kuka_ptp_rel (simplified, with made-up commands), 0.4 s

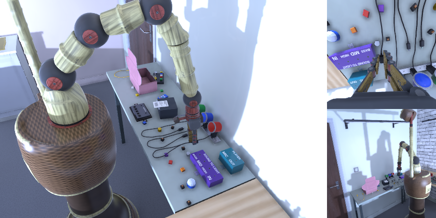R joints 24 43 18 102 5 10 -9, 547 -225 95, 11 -4 -99, 34 94 0, 12. Torso joints 413. Base. Camera -27 -862 992, 40 66 -63, 86 -52 1

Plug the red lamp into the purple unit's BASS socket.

PTP_REL {A1 0.49, A2 -0.40, A3 -2.99, A4 -2.10, A5 -1.11, A6 13.95, A7 14.84}
GRIP(0.2)
